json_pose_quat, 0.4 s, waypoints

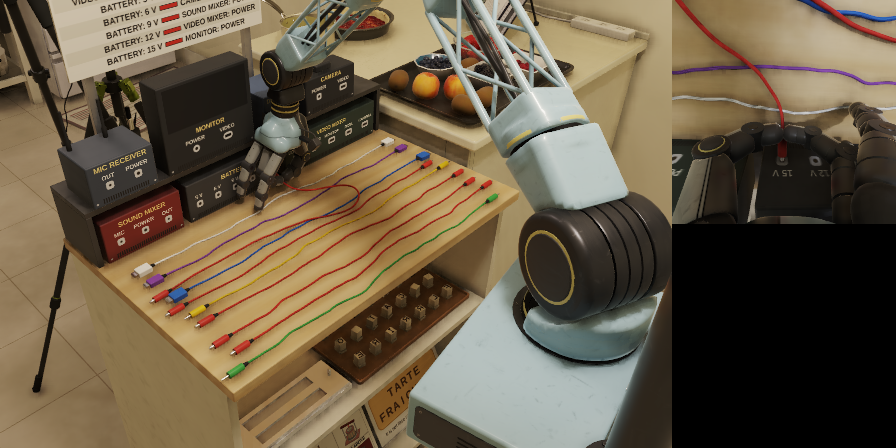R 796 -273 30, 8 3 -100, 14 99 4, 0, tips 0 -13 158, 30 94 177, 0 8 161, -30 94 176. Camera -56 687 832, 48 -65 -59, -81 -59 0
{"arm": {"position": [0.796, -0.273, 0.030], "rotation": [0.040, 0.071, 0.997, 0.019], "gripper": 0.000, "thumb": [0.000, -0.013, 0.158], "index": [0.030, 0.094, 0.177], "middle": [0.000, 0.008, 0.161], "ring": [-0.030, 0.094, 0.176]}}

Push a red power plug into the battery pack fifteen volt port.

{"arm": {"position": [0.798, -0.272, 0.038], "rotation": [0.058, 0.062, 0.996, 0.018], "thumb": [0.000, -0.008, 0.155], "index": [0.030, 0.094, 0.176], "middle": [0.000, 0.000, 0.156]}}
